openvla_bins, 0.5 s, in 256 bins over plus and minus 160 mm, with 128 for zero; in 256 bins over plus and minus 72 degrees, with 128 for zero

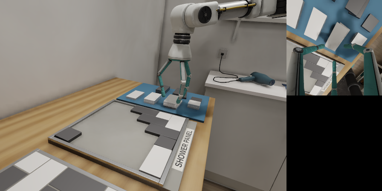R 126 4 683, -5 94 34, 91 18 -36, 76, tips 0 -45 199, 38 22 199, -38 22 199. Base. Camera 303, 8 -93 -36

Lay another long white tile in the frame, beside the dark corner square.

133 124 145 129 128 130 112 128 128 128 128 128 128 128 128 128 128 128 128
